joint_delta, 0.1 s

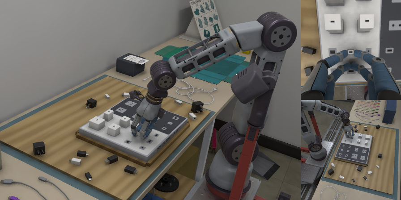R joints -35 -9 132 -12 47 132, 629 171 70, 23 -2 -97, 0 -100 2, 12, tips 19 -14 146, 18 14 146, -18 6 144, -18 -7 144. Torso joints 243. Base. Camera 109 1214 789, 39 -81 -45, -87 -48 11

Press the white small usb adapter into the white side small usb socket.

R518507465538553454489t500508497i500490496m500494498r500506498 B500500500
